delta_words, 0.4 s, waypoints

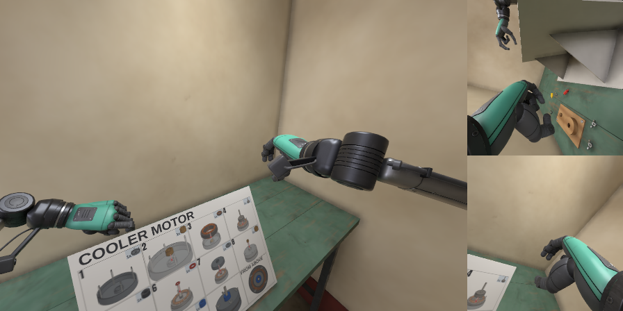R 101 188 393, -16 82 56, -21 -58 79, 43, tips 15 18 124, 24 75 125, 6 75 125, -10 40 66, -21 39 59. L -311 386 370, 26 83 49, -96 28 3, 13, tips 17 -27 106, 18 -66 108, 6 -43 75, -10 -40 66, -21 -39 59. Base. Camera 1366, 0 37 93, 100 -1 0

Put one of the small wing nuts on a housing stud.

R right 0 open 1t500500500i500500500m500500500r500500499l500500500 L left 2 down 87 away 3 tipnear 23 tipleft 12 open 1t500501500i500500500m500500499r500500500l500500500 B500500500
